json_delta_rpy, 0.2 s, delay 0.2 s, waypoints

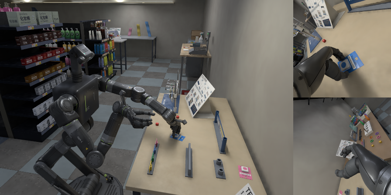R 524 -244 349, 100 -3 5, -3 -100 -3, 54, tips 15 12 124, 24 81 125, 7 81 125, -10 40 66, -21 40 60. L 641 139 19, 0 0 -100, -34 -94 0, 47, tips 15 -15 124, 24 -77 125, 6 -77 125, -10 -40 66, -21 -39 59. Base. Camera 666 -1083 827, -18 90 -40, 98 20 1

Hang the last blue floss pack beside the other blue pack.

{"right": {"position": {"x": -0.1, "y": 0.4, "z": 0.1}, "rotation": {"roll": -0.1, "pitch": 0.0, "yaw": 0.0}, "thumb": {"thumb_x": -0.8, "thumb_y": -0.1, "thumb_z": 0.0}, "index": {"index_x": 0.0, "index_y": 0.2, "index_z": 0.0}, "middle": {"middle_x": 0.0, "middle_y": 0.1, "middle_z": 0.0}, "little": {"little_x": 0.3, "little_y": 0.0, "little_z": 0.2}}, "left": {"position": {"x": -0.4, "y": 0.4, "z": 0.4}, "rotation": {"roll": -0.1, "pitch": -0.2, "yaw": 0.5}, "grip": 0.34, "thumb": {"thumb_x": 0.1, "thumb_y": -6.7, "thumb_z": 0.0}, "index": {"index_x": 0.0, "index_y": 8.3, "index_z": 0.0}, "middle": {"middle_x": 0.0, "middle_y": 8.3, "middle_z": 0.0}, "ring": {"ring_x": -0.1, "ring_y": 0.5, "ring_z": -1.5}, "little": {"little_x": 0.4, "little_y": 0.3, "little_z": 0.1}}, "base": {"forward": 0.0, "left": -0.5, "turn_left": 0.0}}
